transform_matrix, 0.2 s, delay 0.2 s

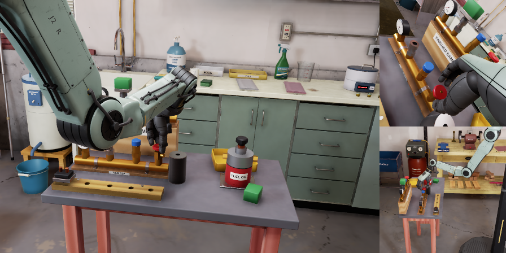R 666 58 109, 0 -1 -100, 67 74 -1, 48, tips 19 23 149, 31 90 149, 8 90 150, -13 49 80. Base. Camera -210 -403 530, 87 35 -34, 39 -92 5
matrix: -0.741 0.671 -0.005 0.666 0.671 0.741 -0.006 0.058 0.000 -0.007 -1.000 0.109; gripper: 0.048; thumb: 0.019 0.023 0.149; index: 0.031 0.090 0.149; middle: 0.008 0.090 0.150; ring: -0.013 0.049 0.080
base: 0.000 0.000 0.000

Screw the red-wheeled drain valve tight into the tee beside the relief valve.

matrix: -0.741 0.671 -0.005 0.665 0.671 0.741 -0.005 0.057 0.000 -0.007 -1.000 0.107; gripper: 0.038; thumb: 0.019 0.027 0.149; index: 0.031 0.084 0.150; middle: 0.008 0.084 0.150; ring: -0.013 0.049 0.079
